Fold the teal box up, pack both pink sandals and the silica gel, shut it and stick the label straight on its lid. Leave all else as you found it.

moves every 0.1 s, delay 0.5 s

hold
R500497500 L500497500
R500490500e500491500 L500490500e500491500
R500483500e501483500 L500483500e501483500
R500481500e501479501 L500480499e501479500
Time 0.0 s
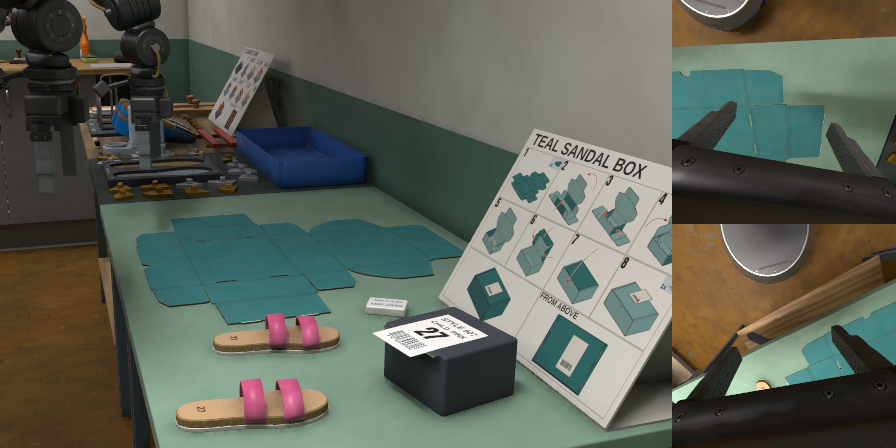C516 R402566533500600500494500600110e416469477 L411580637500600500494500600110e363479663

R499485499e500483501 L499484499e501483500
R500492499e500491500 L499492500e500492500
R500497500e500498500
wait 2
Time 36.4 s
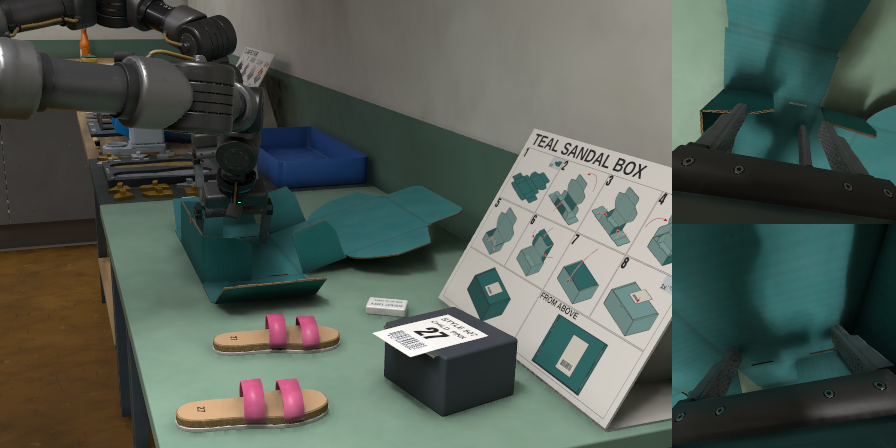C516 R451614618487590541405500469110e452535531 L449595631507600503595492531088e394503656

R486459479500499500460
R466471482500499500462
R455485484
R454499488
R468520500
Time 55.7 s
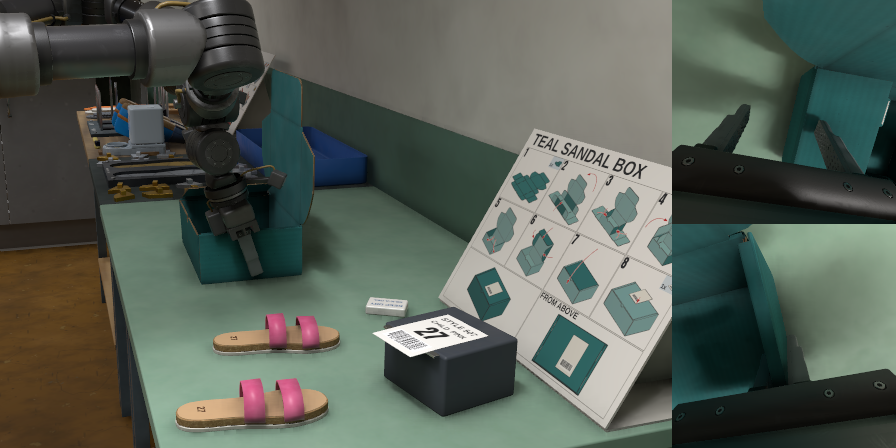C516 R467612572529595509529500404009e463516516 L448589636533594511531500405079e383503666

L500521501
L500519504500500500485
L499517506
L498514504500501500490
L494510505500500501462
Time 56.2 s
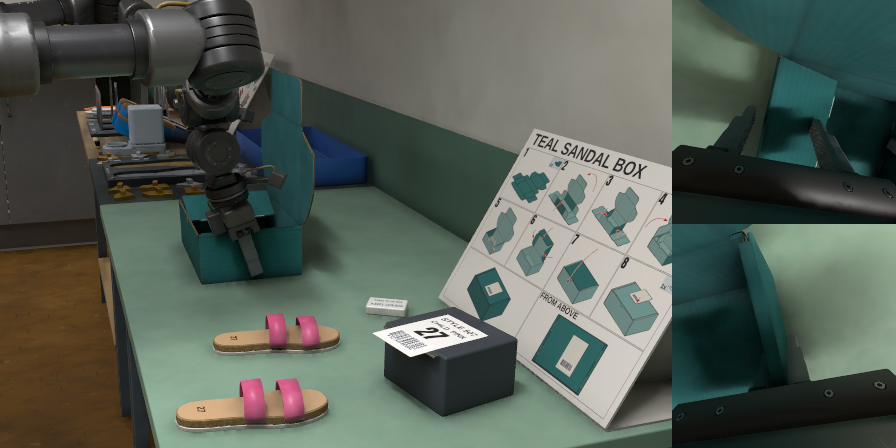C516 R467612573529595509530500405009e463516516 L453597626533594511531500405066e392509660

L491506504
L492506502
L495507500
L497506500500501501500
hold
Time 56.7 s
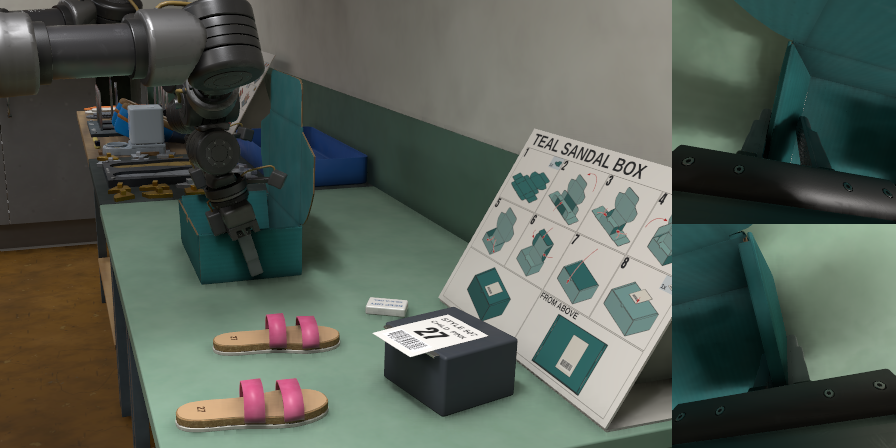C516 R467613573528595509530500405009e463516516 L452606628533594511531500405030e392515661

L498506499
hold
hold
hold
hold
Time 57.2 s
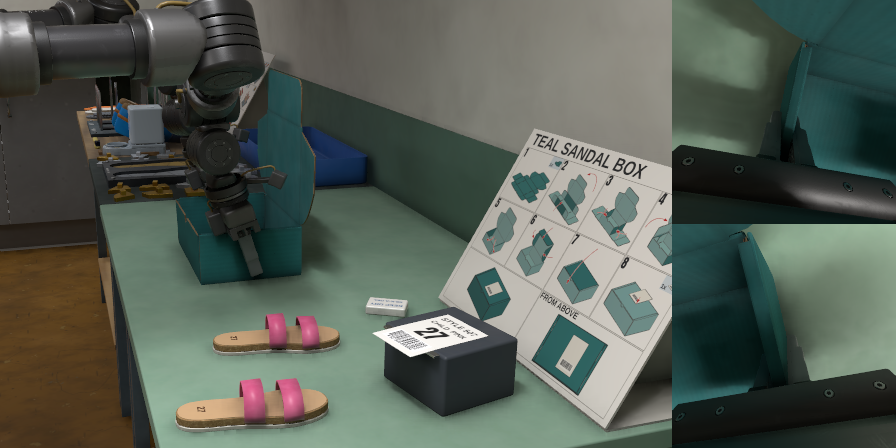C516 R467613573528596510532500405009e463516516 L450607630533594511532500405008e389515663

L498512500499501501508
L497518500
L498522500499501501508
L498521501
L499518501
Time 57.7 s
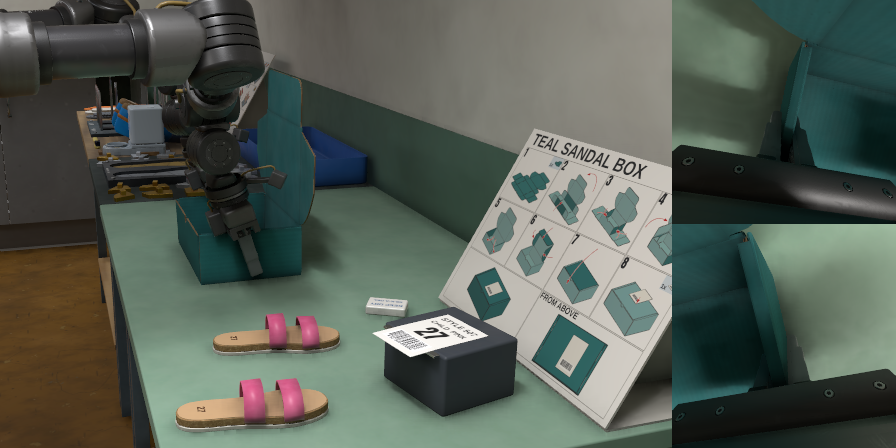C516 R467613573528596510532500405009e463516516 L450607630533594512532500405008e390515663

L500518501e502508500
L501519501
L501518502
L502519502
L502520502
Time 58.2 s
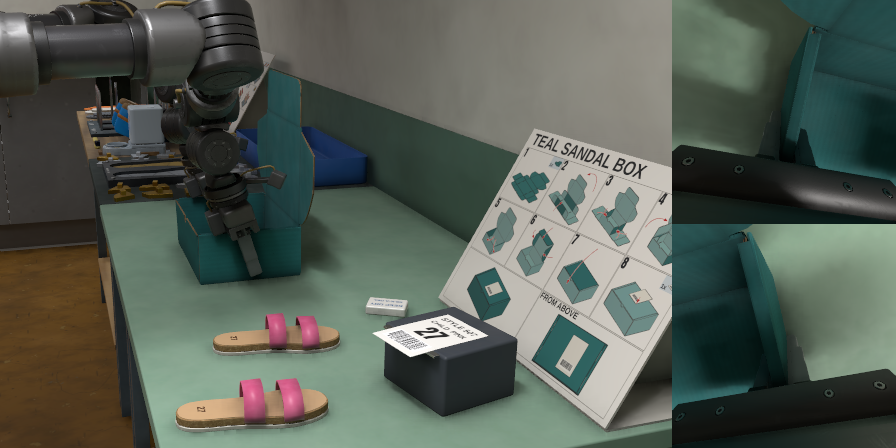C516 R467613573528596509532500405009e463516516 L449611630532594511532500405009e390518663

hold
L503520502
L503520502
hold
hold
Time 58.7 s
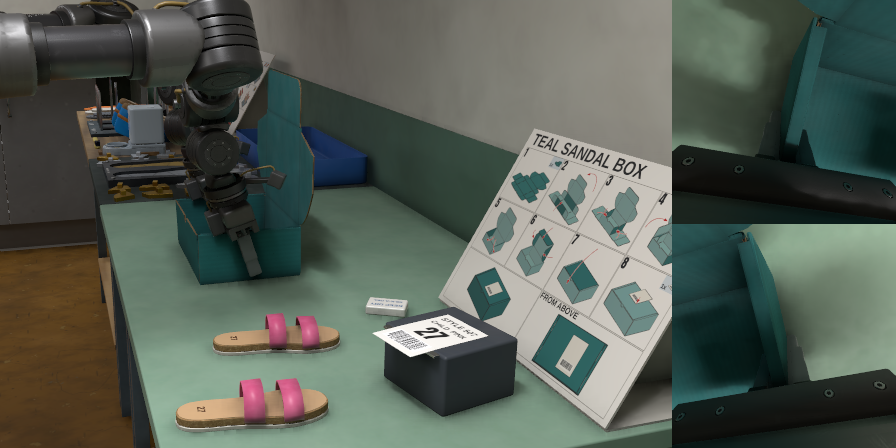C516 R466613572528596510532500405009e463517516 L448612630529595510532500405010e391518662

R506504502501501494525 L503520502501501495524
hold
hold
R505505502
hold
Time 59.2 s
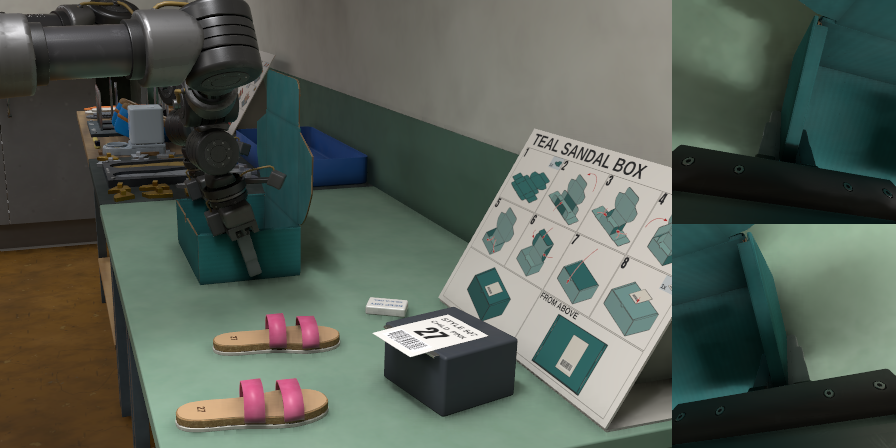C516 R466613572528596510532500405009e463517516 L448612630528595510532500405009e391519662

hold
R500496501 L500508502
R493477498e499478498 L494489500
R486456497501500498500e497463498 L488467498
R480442494e492445498 L483446494502500494500
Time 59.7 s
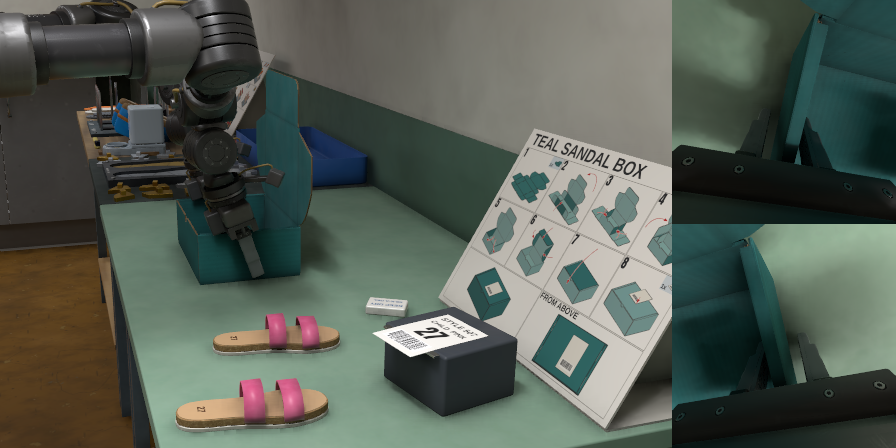C516 R467612572530595510531500405034e463516516 L448613629527596509532499405033e391519662

R482445487500505498540e488445500 L479441498501499497467
R490460480499515498540e485454503 L478448509500499501500
R499477477498524499540e482461507 L480464528499499506500
R505491476498529498537e484473509 L482483546498500509500
R508498475498531498500e487483509 L483496551497500510500
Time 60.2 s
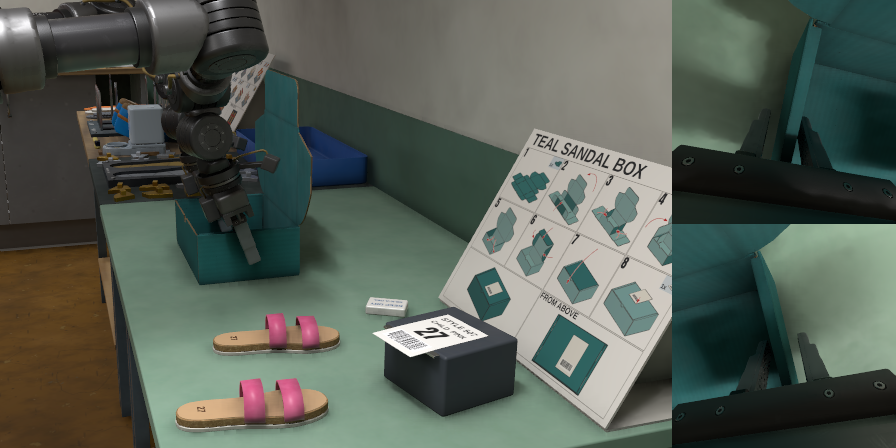C516 R464603572531594510531500405034e462508516 L446607629530595509531499405033e388514664

R508500474498530498500e491489508 L486499543497500508500
R510501471498531498500e497496503 L491499528498500506500
R511503469498530498500e502503499 L497500511
R515506465498530498500e502501496
R519509461498530497500e506502491
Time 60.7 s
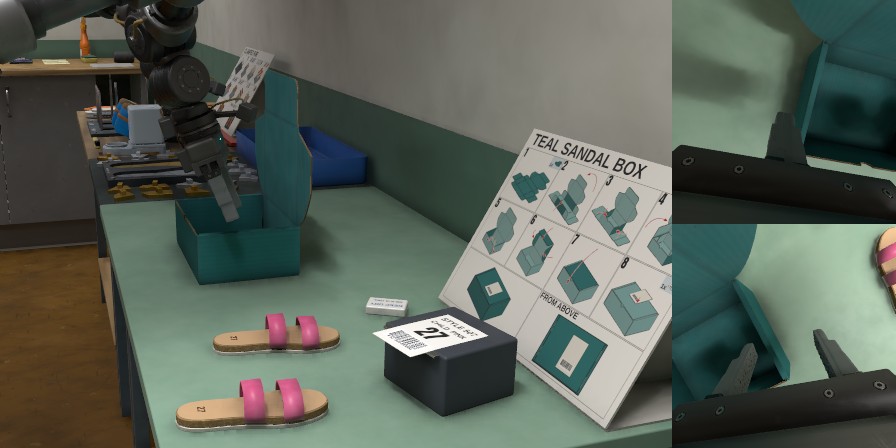C516 R460584562536593499501499400075e455485517 L435585639525596509532500405000e375499671

R520511458498530497500e513509484 L499500500
R521512455498530498500e517514478
R522513455499530498500e517515475
R523513454499530497500
R521512458498528498500
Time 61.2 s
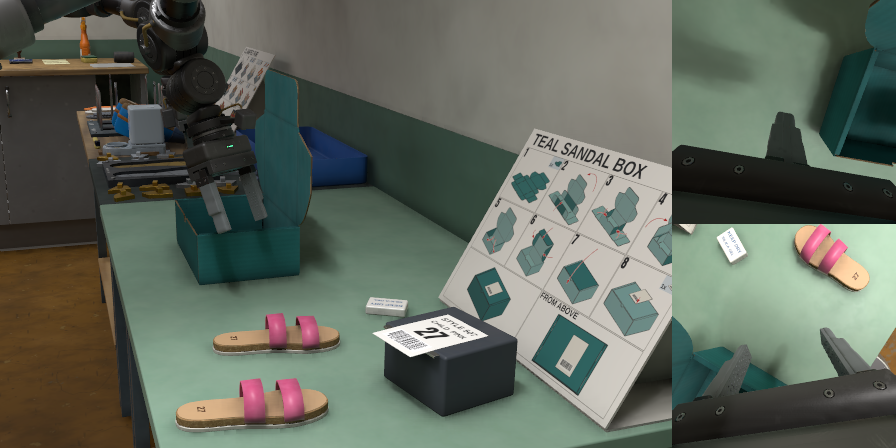C516 R466586546533591476447497415085e453483518 L430584652517598505532500405000e368499675

R517510464498524498500
R512507475499517498500
R505503488500508499500
hold
hold
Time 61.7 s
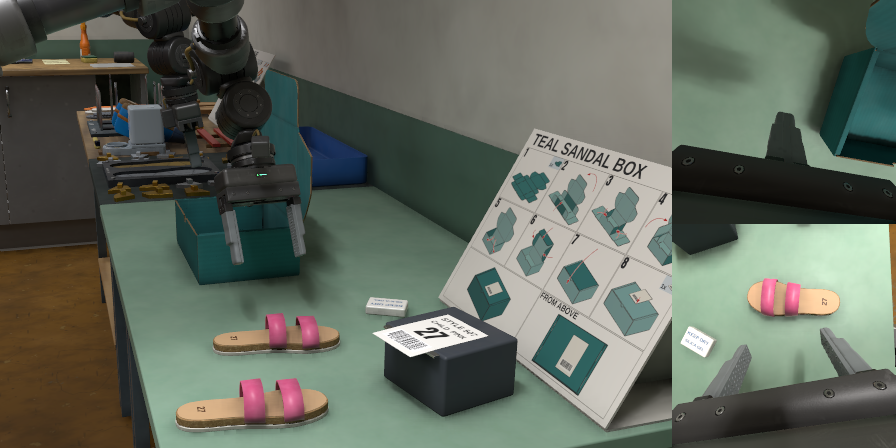C516 R478592523518589459410499457085e462489506 L430584652517598506532500405000e368499675

R500500501
hold
hold
L500500498
hold
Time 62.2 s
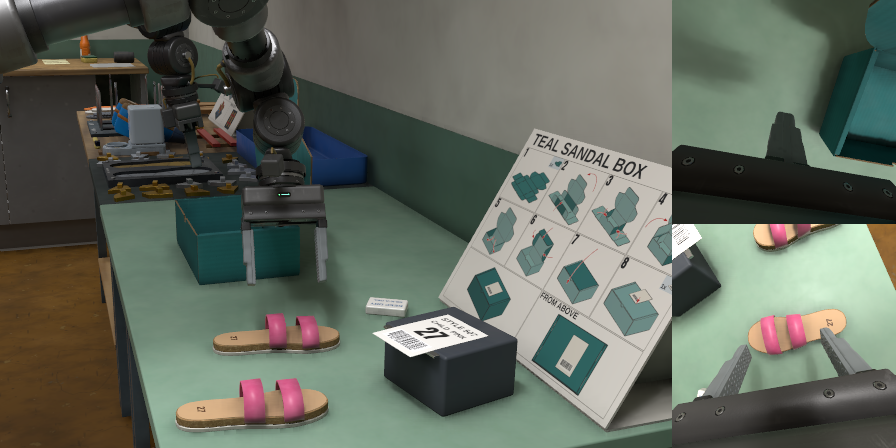C516 R484595511508588454402500482085e465494499 L430584652517598506532500405000e368499675

hold
hold
R501517494
R503533487
R504538483e507524496
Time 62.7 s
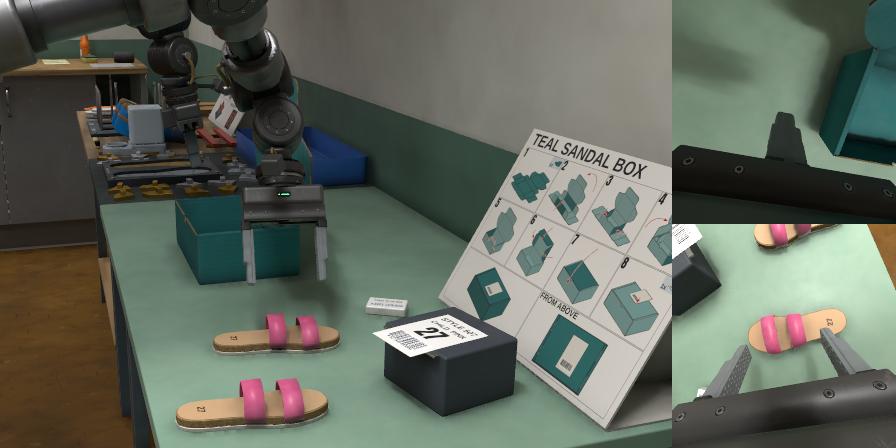C516 R484595511508588454402500482085e465494499 L430584651517598506532500405000e368499675

R504532484e505519497
R501518491e503512497
R499506497e502506497
hold
R500500500500500500469
hold
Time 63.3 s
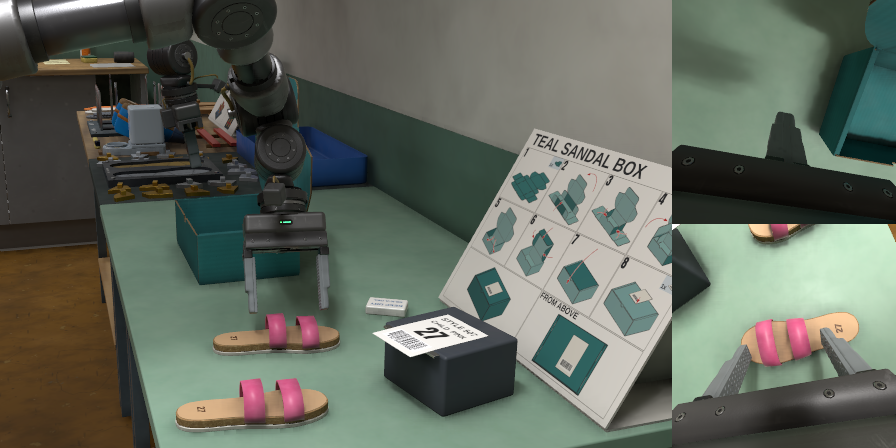C516 R485606507508588454402500482085e468501498 L430584651517598506532500405000e368499675

hold
hold
hold
hold
R500497499
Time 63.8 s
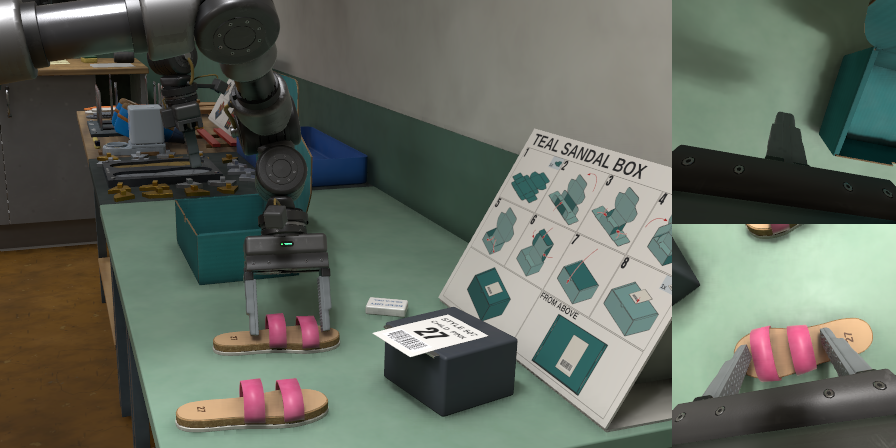C516 R485611505508588454402500482085e469505497 L430584651517598506532500405000e368499675

R500486499
R500472501
R500459504
R500453508
R500455514
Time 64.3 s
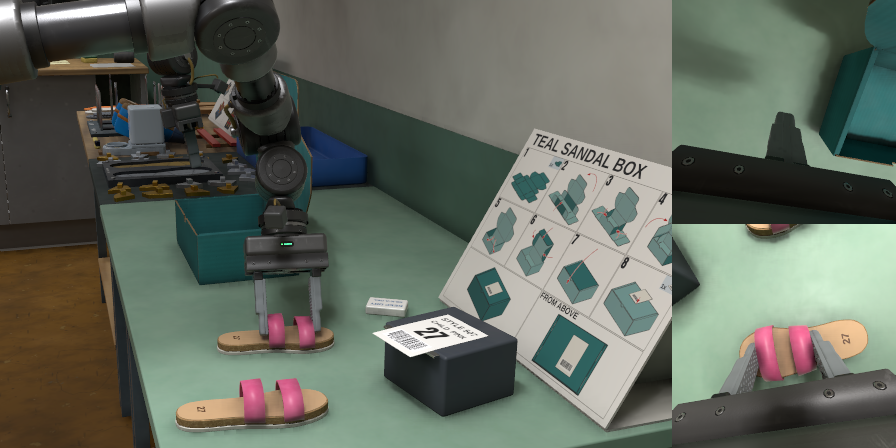C516 R485611505508588454402500482059e469505497 L430584651517598506532500405000e368499675

R500462518e488474512
R500477513e491484511
hold
hold
hold
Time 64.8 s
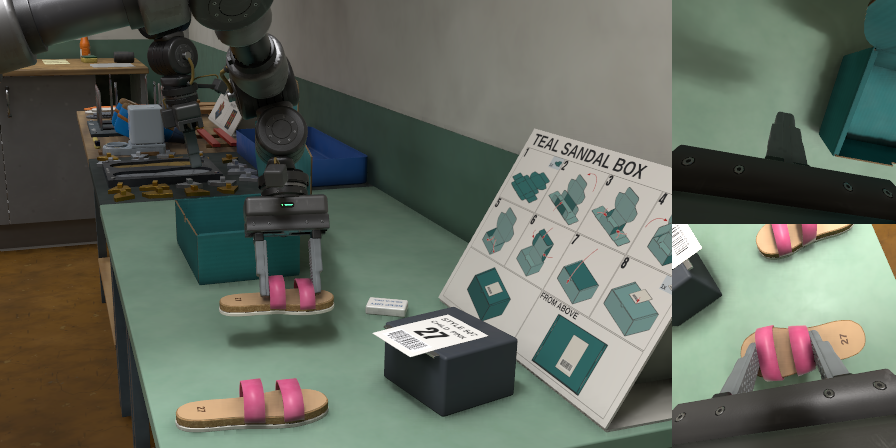C516 R485595506508589454402500482058e467493494 L430584651517598506532500405000e368499675

hold
R492499519500489500500
R483499538500477500500
R477499549500470500500 L499500501
R476499552500468500500e482492538
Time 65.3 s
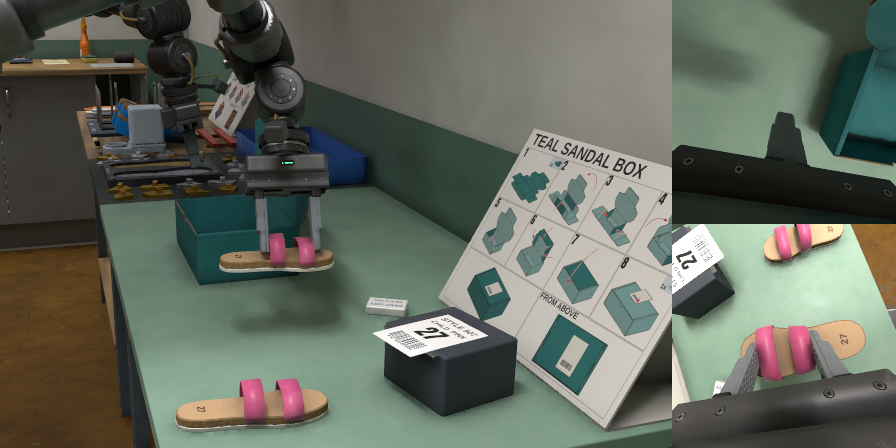C516 R485584511508588454402500482058e463486498 L430584651517598506532500405000e368499675

R476500552500468500500e479492538
R476500553500468500500e478494536
R477500553501468500500e479496532
R478499555501468500500e478496531
R483500558500469500500e478499530
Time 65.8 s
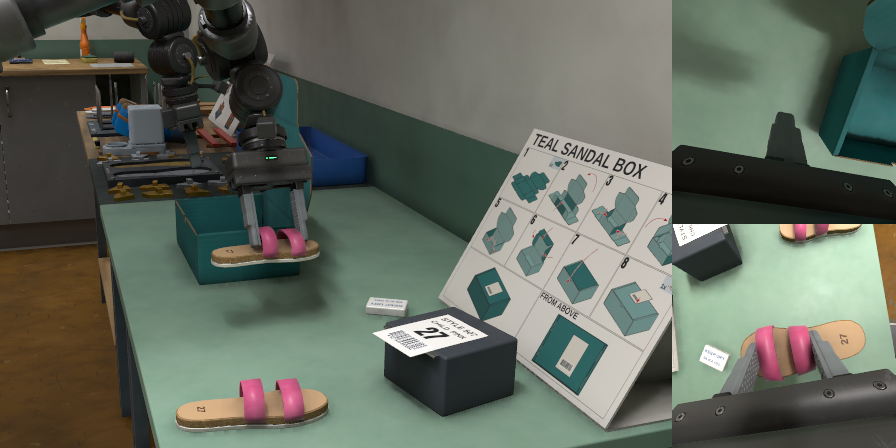C516 R479584524521588458410500456058e459484507 L430584651517598506532500405000e368499675

R488500562500470500500e479503529
R491500566501471500500e485511525
R492501568501472500500e490517521
R493501566501472500500e493521519
R494501565501472500500e494523518
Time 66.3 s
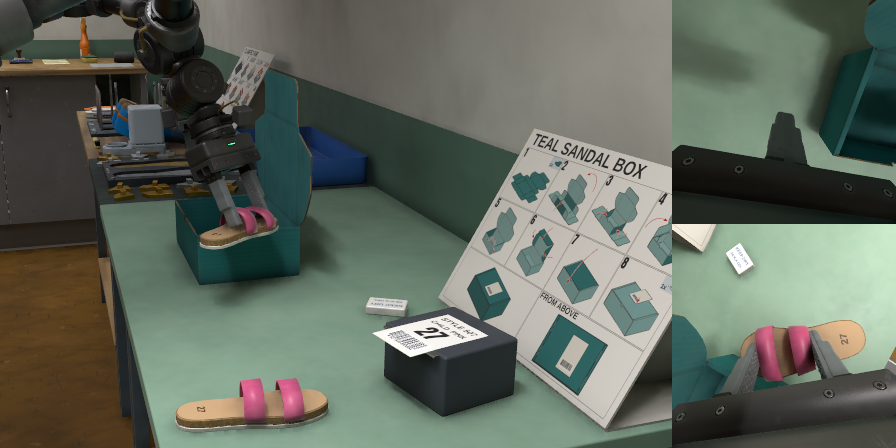C516 R466584553541588477452500413058e447481526 L430584651517598506532500405000e368499675

R499508562501474500500e498532516
R505519553501479500500e502543514
R511538533501488500500e506553510
R514552513e508558505
R511551502e507553501
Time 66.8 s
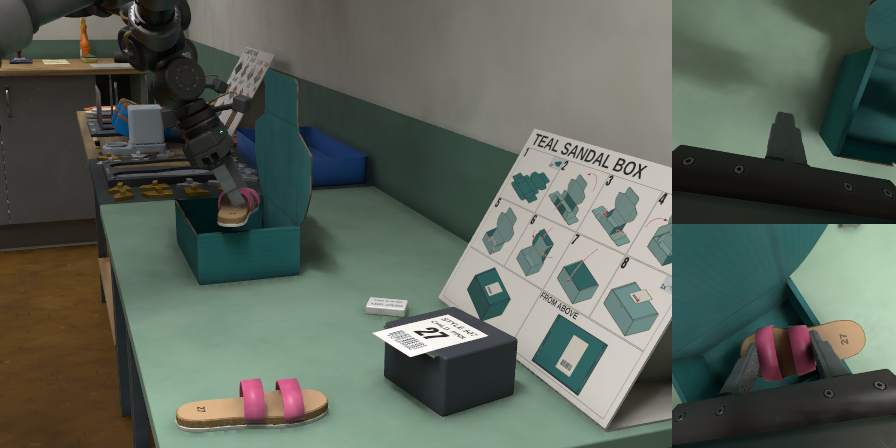C516 R460585588547588501503499400058e439488539 L430584651517598506532500405000e368499675

R505539498500500499519e504538500
R501522498
R500506499500501500500
hold
hold
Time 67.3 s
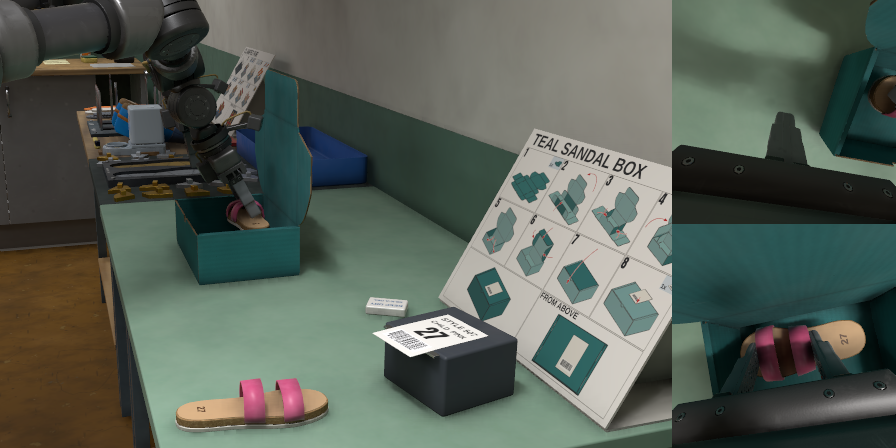C516 R462599611544589516534500406058e439511546 L430584651517598506532500405000e368499675

hold
hold
R490480496
R480460493
R474446489e503457493
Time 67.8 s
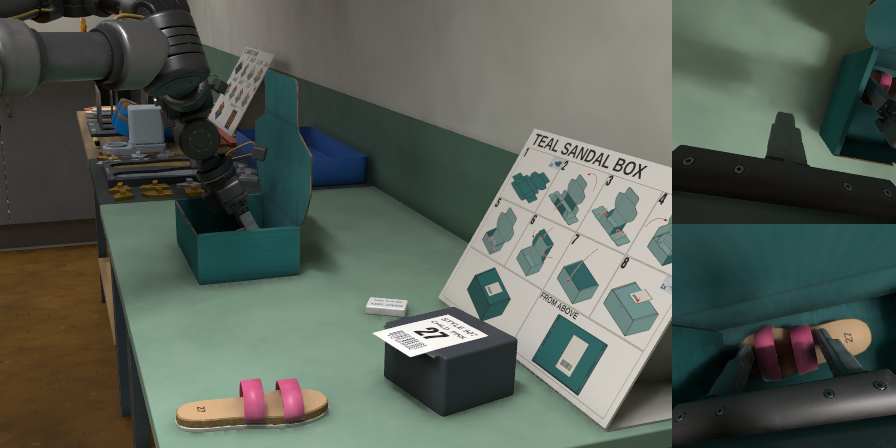C516 R464610611544588515533500406077e440521546 L430584651517598506532500405000e368499675

R474446484500501500508e499448492
R484461466501507501500e502446485
R495478447501513503500e509454476
R504491436501517504500e514464470
R508498433501518503500e518476467
R508500432501518503500e516478467
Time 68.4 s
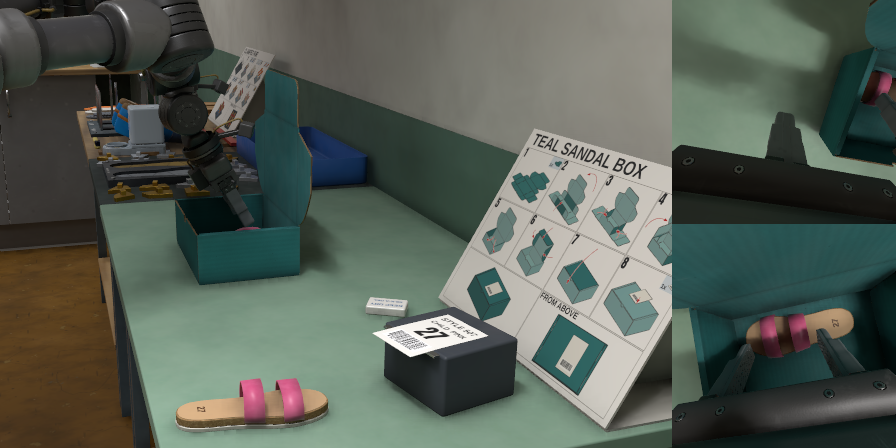C516 R457596608544588516533500406077e441510544 L430584651516598505532500405000e368499675

R507500433500518504500e515479465
R508500433500518504500e518485461
R509501432501519503500e521492457
R511503433501520503500e522497454
R513504434501522504500e520500451
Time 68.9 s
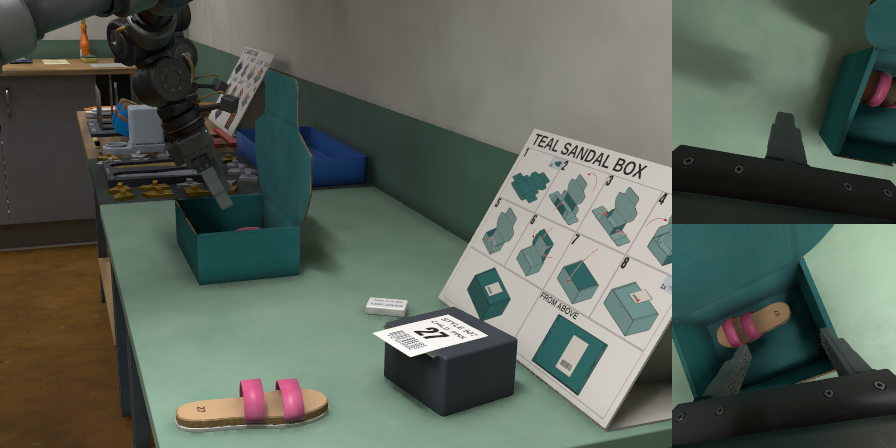C516 R454584582544589509512504401085e447489531 L430584651517598505532500405000e368499675

R514506434501524504500e519500447
R514506435502524504500
R515506435502524504500
R515507435501524504500
R515507436501523504500e504506436
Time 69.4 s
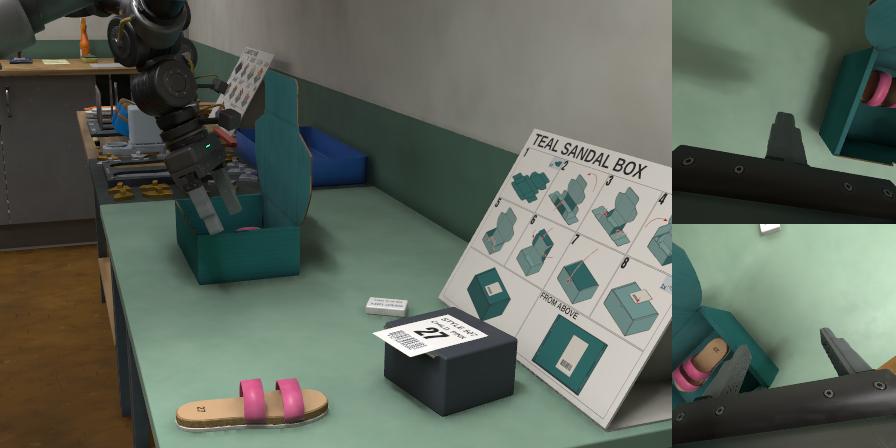C516 R459585547539592497478506403085e457482510 L430584651517598505532500405000e368499675

R515506436502524504500e499509431
R515505437502524504500e495515429
R515506435502524504500e489516430
R514507437502523504500
R514506439501522504500
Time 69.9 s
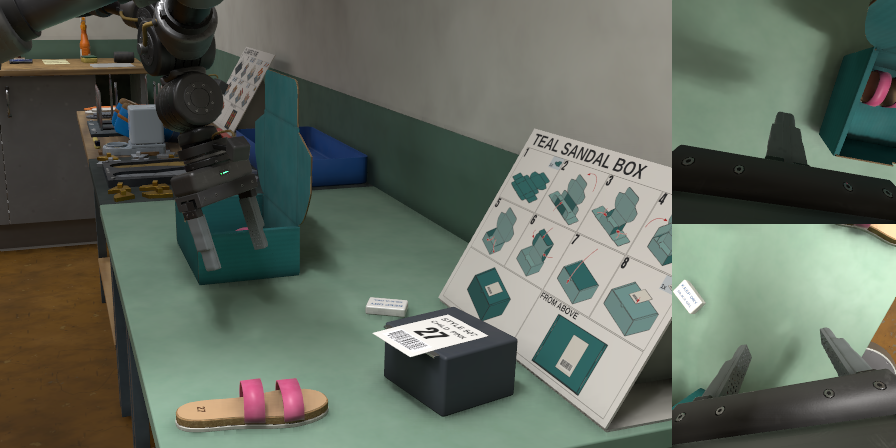C516 R468588512528595485438506422085e466485479 L430584651517598506532500405000e368499675

R512505447501519503500
R510504459501515502500
R506502476500509501500
R502500493500503500500
hold
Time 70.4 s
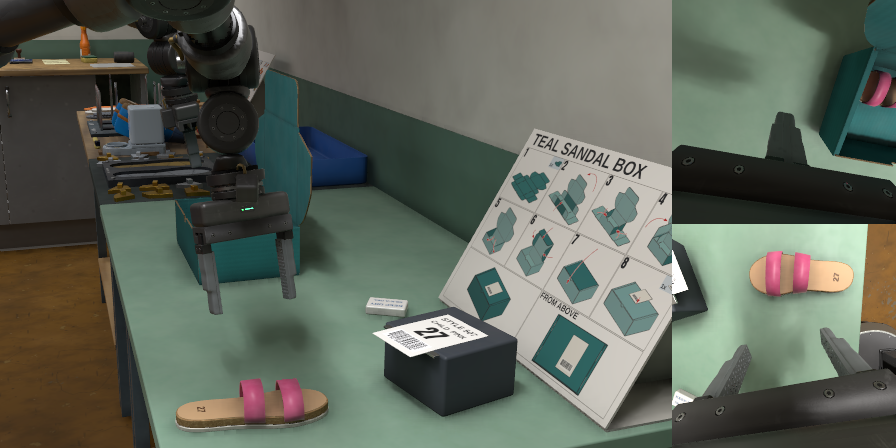C516 R476592478513597480410503456085e462492441 L430584651517598506532500405000e368499675

hold
hold
hold
R501511499
R502523498
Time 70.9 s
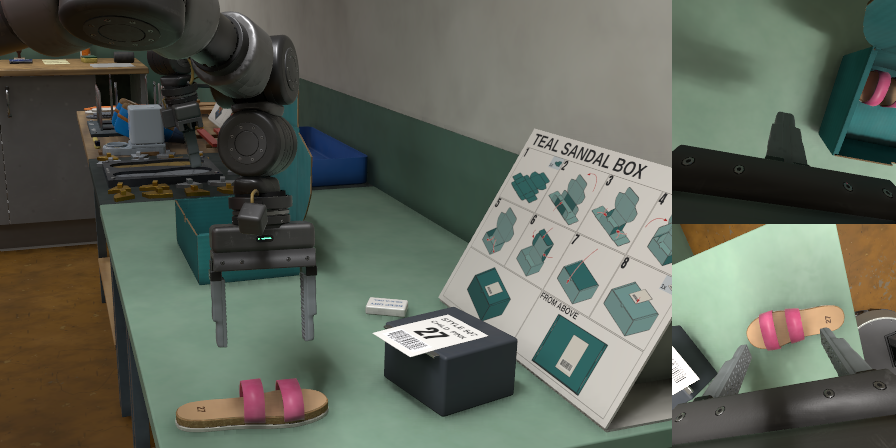C516 R481594460504598480403499478085e456497426 L430584651517598506532500405000e368499675

R502529497
R502529496e505521501
R501526495e503520498
R500521496e502519498
R500512498
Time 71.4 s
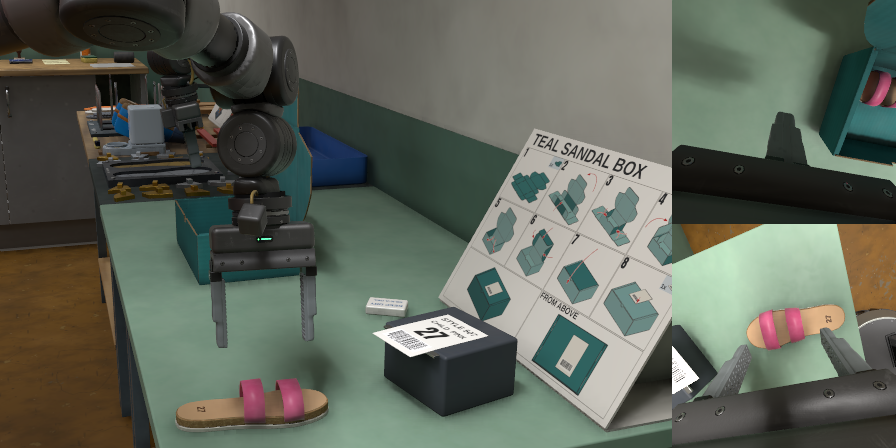C516 R481595460504598480403500478085e456498426 L430584651517598506532500405000e368499675

hold
hold
R500499500500500500470
hold
hold
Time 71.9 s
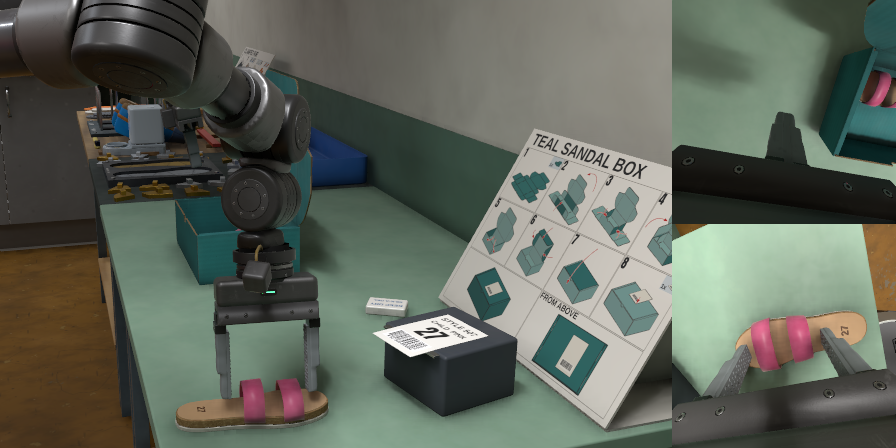C516 R482609458504598480403499478085e459508426 L430584651517598506532500405000e368499675

hold
hold
hold
R500498500
R500486500
